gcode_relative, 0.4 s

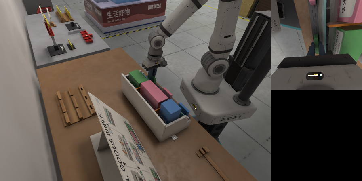R 384 -50 95, 1 -1 -100, 95 32 0, 12. Base. Camera 630 627 665, -16 -71 -69, -98 20 2

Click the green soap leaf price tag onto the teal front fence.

G91 G1 X0.2 Y0.1 Z-6.2 A0.0 B0.0 C0.0 S0.0
